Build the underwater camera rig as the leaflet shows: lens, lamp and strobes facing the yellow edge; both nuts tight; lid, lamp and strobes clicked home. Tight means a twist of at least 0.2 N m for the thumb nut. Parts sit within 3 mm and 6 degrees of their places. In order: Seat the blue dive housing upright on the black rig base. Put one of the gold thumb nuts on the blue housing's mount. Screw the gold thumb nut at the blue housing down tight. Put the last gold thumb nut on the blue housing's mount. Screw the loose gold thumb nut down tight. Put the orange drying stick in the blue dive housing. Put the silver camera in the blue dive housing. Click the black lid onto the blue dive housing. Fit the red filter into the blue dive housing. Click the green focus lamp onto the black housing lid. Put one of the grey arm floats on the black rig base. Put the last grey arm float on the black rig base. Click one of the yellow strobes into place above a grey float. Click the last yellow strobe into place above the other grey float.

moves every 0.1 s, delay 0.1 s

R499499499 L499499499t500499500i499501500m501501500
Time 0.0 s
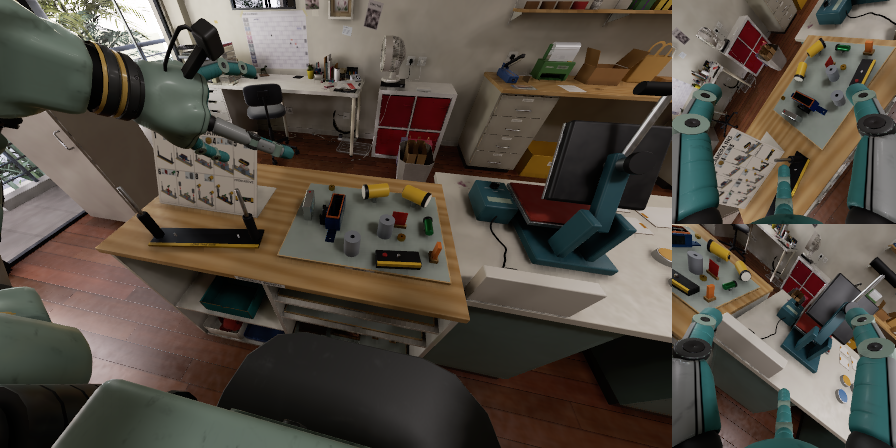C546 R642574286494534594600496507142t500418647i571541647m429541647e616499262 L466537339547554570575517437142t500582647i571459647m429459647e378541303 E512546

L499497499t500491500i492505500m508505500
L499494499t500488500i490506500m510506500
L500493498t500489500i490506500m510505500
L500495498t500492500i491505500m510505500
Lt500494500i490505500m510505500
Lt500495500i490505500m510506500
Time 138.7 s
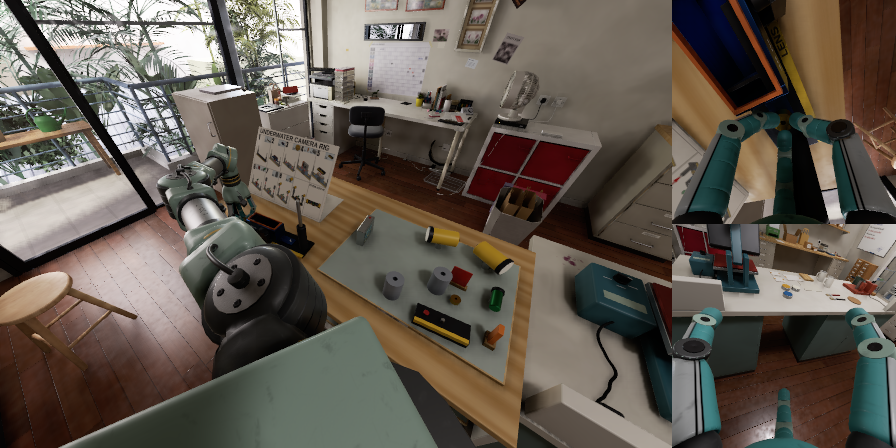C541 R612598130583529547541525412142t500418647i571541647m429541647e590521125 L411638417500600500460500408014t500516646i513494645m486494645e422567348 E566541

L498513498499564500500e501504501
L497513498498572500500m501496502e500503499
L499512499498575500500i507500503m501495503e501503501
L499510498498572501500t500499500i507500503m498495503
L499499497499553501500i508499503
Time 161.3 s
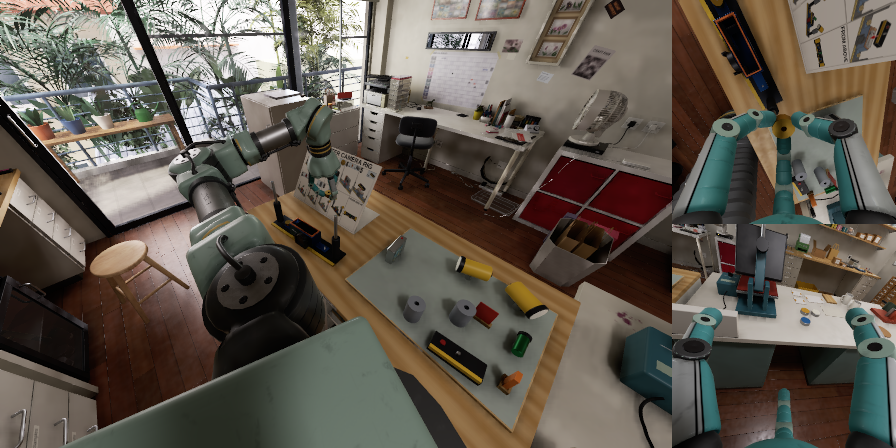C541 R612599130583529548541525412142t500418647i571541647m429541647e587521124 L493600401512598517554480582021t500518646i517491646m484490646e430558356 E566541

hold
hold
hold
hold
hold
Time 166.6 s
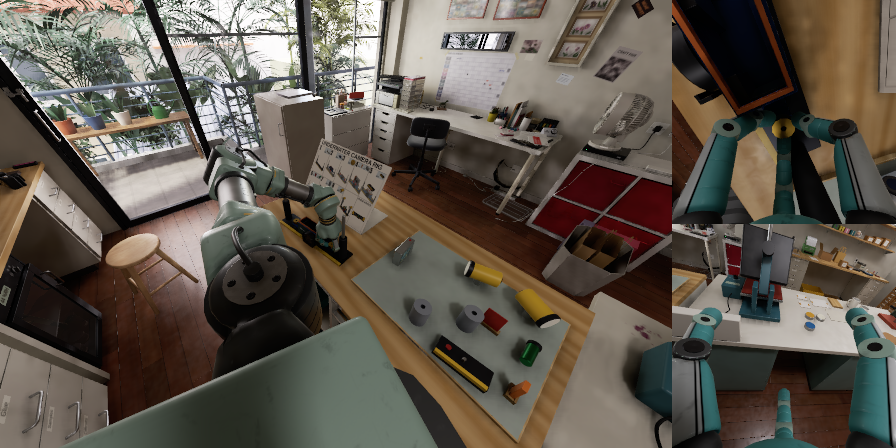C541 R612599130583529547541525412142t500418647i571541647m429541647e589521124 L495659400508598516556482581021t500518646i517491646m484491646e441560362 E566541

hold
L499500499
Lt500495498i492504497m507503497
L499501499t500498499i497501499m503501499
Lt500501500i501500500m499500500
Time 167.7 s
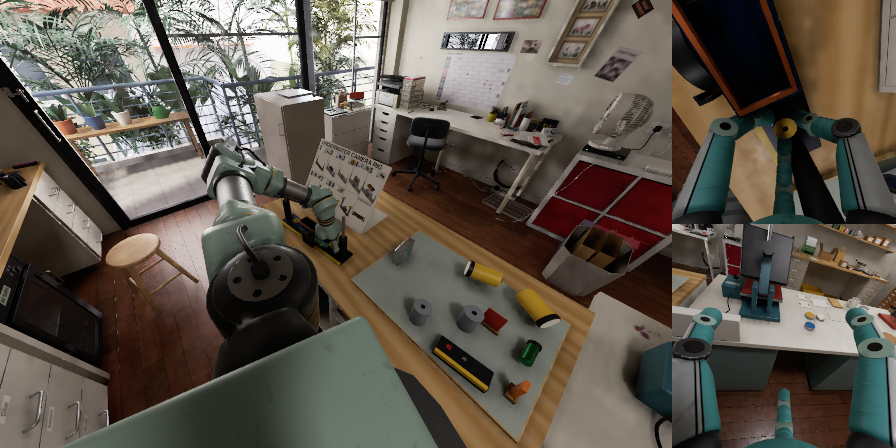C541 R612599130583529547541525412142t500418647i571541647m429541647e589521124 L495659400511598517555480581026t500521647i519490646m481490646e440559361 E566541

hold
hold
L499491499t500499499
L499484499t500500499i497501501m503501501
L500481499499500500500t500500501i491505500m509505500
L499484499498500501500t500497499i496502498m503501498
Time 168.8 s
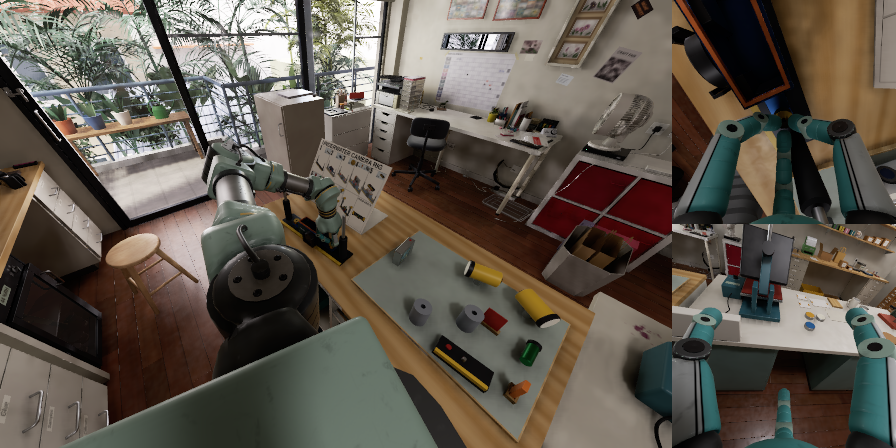C541 R612599130583529547541525412142t500418647i571541647m429541647e590521124 L495654400506599509558489581007t500513644i509495643m490494643e442558362 E566541

L500499499494501504500t500500502i501499503m499499503
Lt500499501i500500501m500500501
L499499499499500501500t500497499i495503498m505503498
L499499499t500498500i498501500m502501500
Lt500497499i496502498m504502498
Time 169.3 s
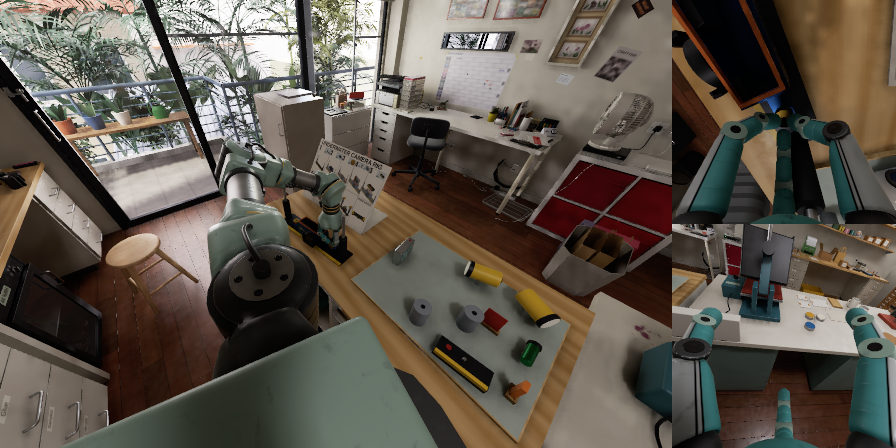C541 R612599130583529547541525412142t500418647i571541647m429541647e589521124 L495654400500600500560500580009t500512646i511494646m489493646e446559364 E566541

Lt500500501i501500501m500500501
hold
L499501499
L499505500
L499507500500512500500
L499505500500535500500
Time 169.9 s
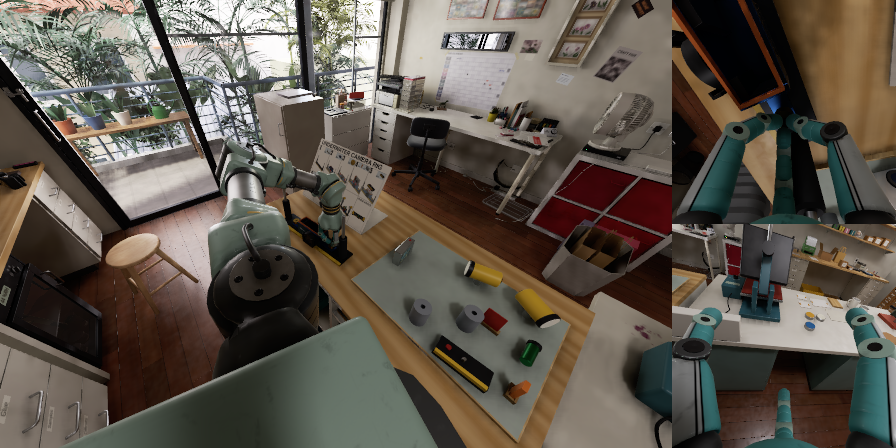C541 R612599130583529547541525412142t500418647i571541647m429541647e589521124 L495655400500600500560500580006t500511647i510495647m491494647e447559365 E566541

L499503499500556500500
L499503499500569501500
L499503499500574501500
L499503499499576501500i500499500
L499503499499563500500
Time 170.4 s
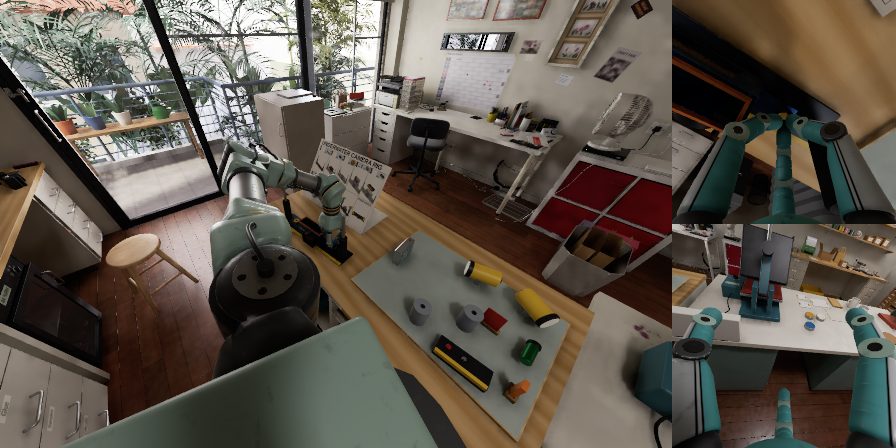C541 R612599130583529547541525412142t500418647i571541647m429541647e590521125 L495655401500600501597500524006t500511647i509495647m491494647e448559365 E566541

L499503499499541500500
Lt500501500
hold
hold
Li501500500m499500500
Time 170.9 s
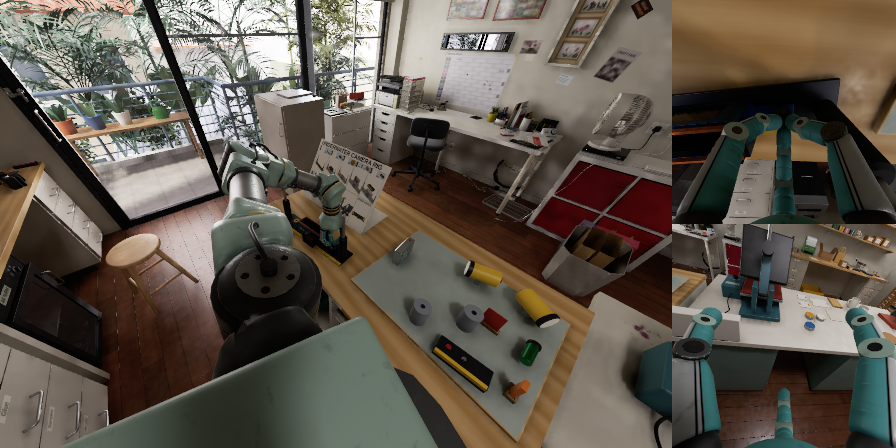C541 R612599130583529547541525412142t500418647i571541647m429541647e590521125 L495655401500600500595500468005t500511646i509494646m491495646e448559365 E566541

L499502499
L499499499
L499495499500497500500t500501501i501500501
L499494499500477500500
L500495499501454500500t500501501m500500501
L499497499501436500500i499501500
L499498499501428500500t500499499
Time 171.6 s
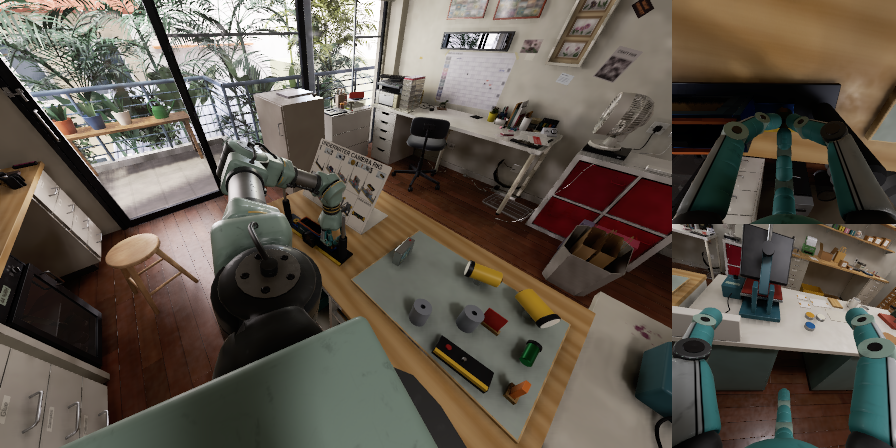C541 R612599130583529547541525412142t500418647i571541647m429541647e589521124 L495654400500600500599500487007t500512647i510494647m490494646e447558364 E566541

L499498500501426500500m501500500
L499499500500429500500t500499500
L500504500500449500500
L500508499500475500500
L500508499500513500500
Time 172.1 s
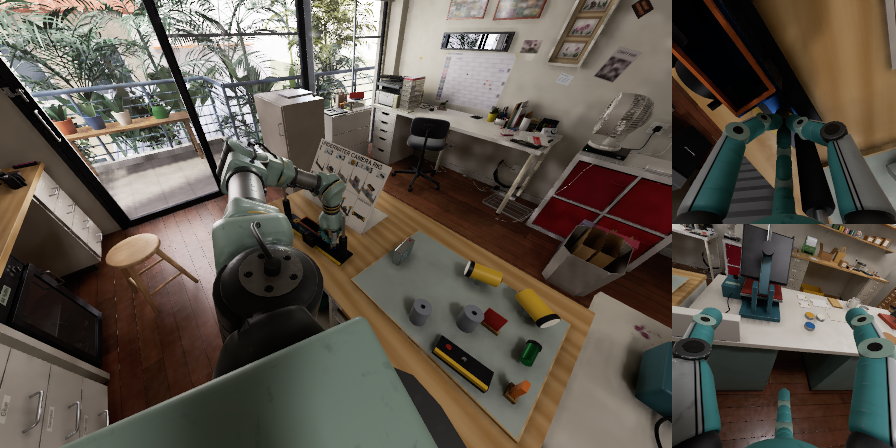C541 R612599130583529547541525412142t500418647i571541647m429541647e589521124 L495655401500600500567500574006t500511647i509495647m490494647e448558365 E566541

L499505499500544500500
L499505499499564500500t500501500
L499505499499573500500
L499505499499575500500i500499500
L500504499500572500500m499500500
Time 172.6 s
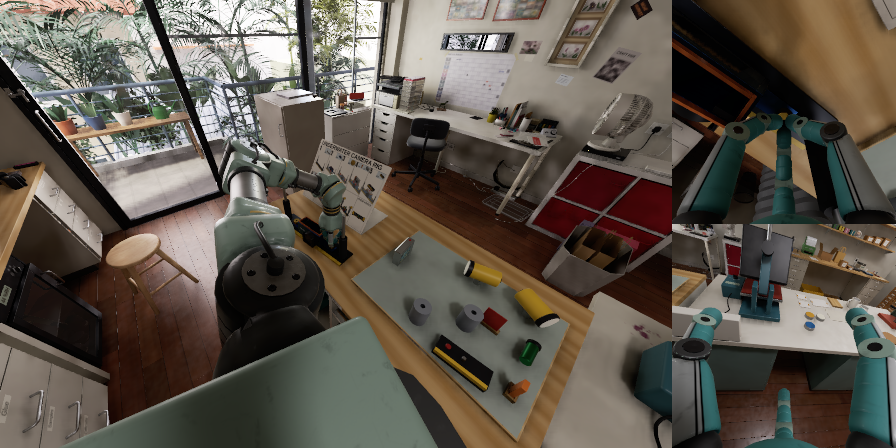C541 R612599130583529547541526412142t500418647i571541647m429541647e590521125 L495655401500600500594500534005t500511646i509495647m491495647e448558366 E566541

L499500499500553500500i501500500
L499496500500527500500
L499495500500489500500
L499495499500458500500
L499496499500437500500e500501499
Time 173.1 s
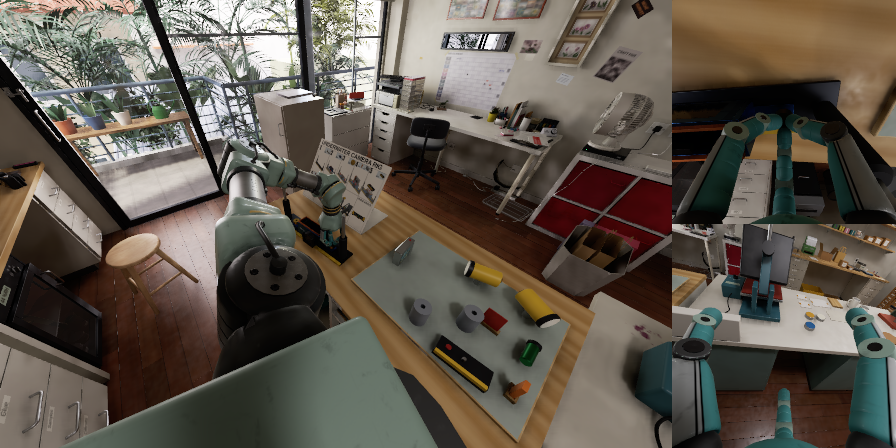C541 R612599130583529547541525412142t500418647i571541647m429541647e589521124 L495655401500600500597500474006t500511647i510494646m490495646e448558365 E566541

L499497498500429500500e500502499
L499498499500426500500
L500499499501429500500
L500503500501449500500
L500508500500475500500
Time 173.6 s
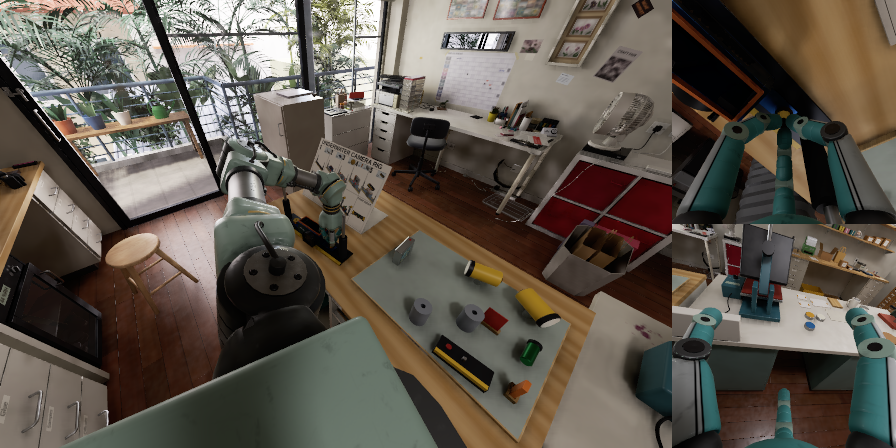C541 R612598130583529547541525412142t500418647i571541647m429541647e589520125 L495654401500600500578500563006t500511647i510494646m490495646e447558365 E566541

L499508500500513500500
L499505499500543500500
L499504499500564500500m500499501
L499504500499573500500t500499500i500500501
L499504500499576500500m500498501
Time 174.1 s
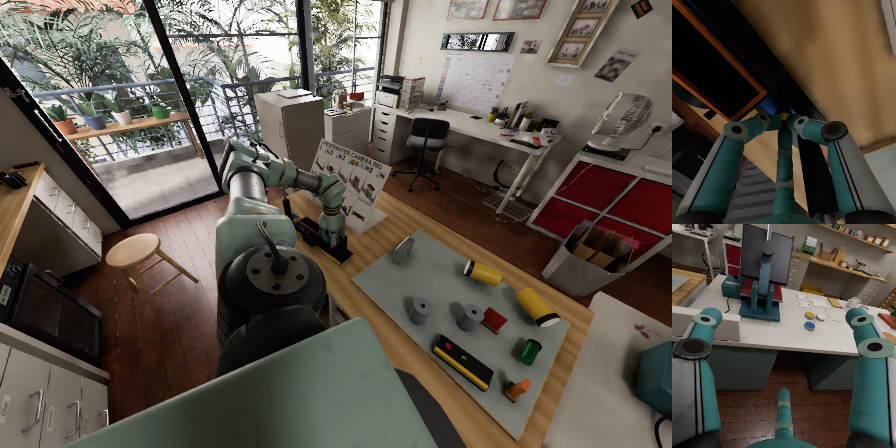C541 R612598130583529547541526412142t500418647i571541647m429541647e589520125 L495655401500600501585500553006t500512647i509494646m490496646e448558366 E566541

L499503500499572500500
L499499500500553500500t500499499i501501501m501497501
L499495500500526500500
L499495500500489500500i502501501m501497501
L499495499500458500500m500499501
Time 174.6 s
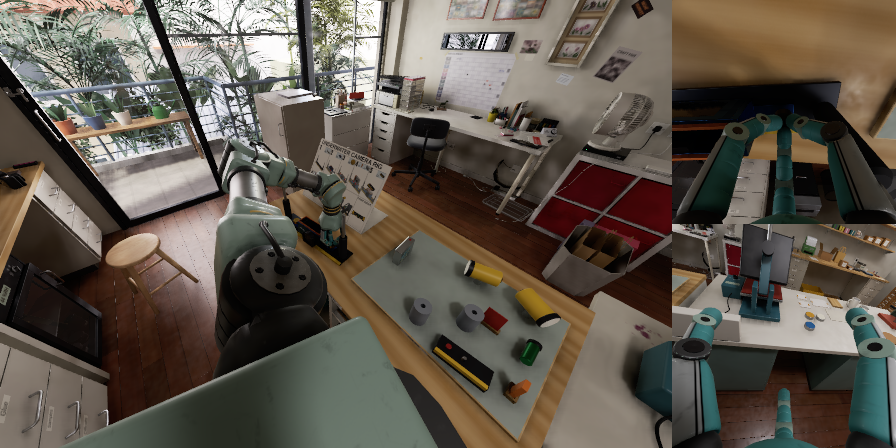C541 R612598130583529547541525412142t500418647i571541647m429541647e590520125 L495655401500600500596500471006t500511647i509494647m491494647e448558365 E566541

L499497499500437500500m500501500
L499497499501429500500i499500500
L499498499501426500500
L499499499501429500500
L499504499500449500500
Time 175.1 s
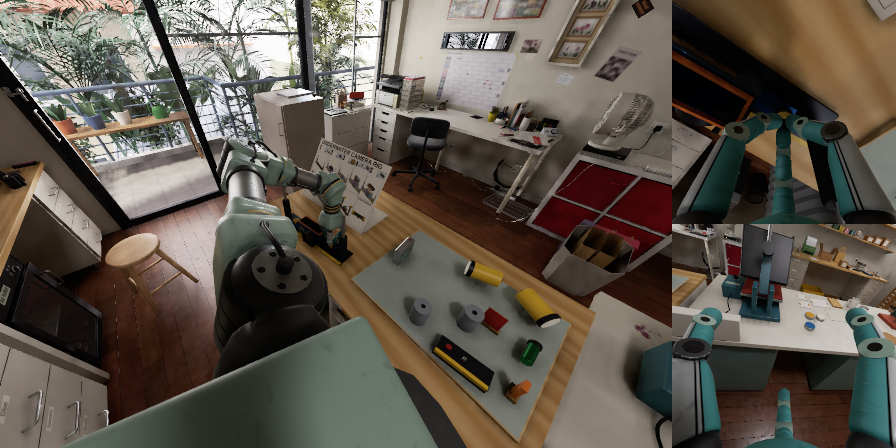C541 R612598130583529547541525412142t500418647i571541647m429541647e589520125 L495654401500600500589500545006t500511646i510495647m491494647e448557365 E566541

L500508499500475500500
L500508499500513500500
L500505499500543500500
L500505500500564500500i501499500m499500500
L500505500499573500500
